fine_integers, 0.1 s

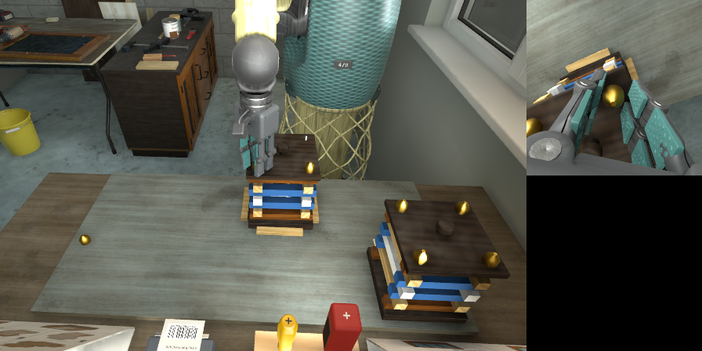R 698 -225 1049, 0 0 -100, -59 -81 0, 30. Base. Camera 1260 -151 1514, -74 -8 -67, -11 99 0
69781,-22532,104894,-29864,9723,-62,2980,0,0,0

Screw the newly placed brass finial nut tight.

69817,-22420,104866,-31275,2755,-54,2983,-4,1,0
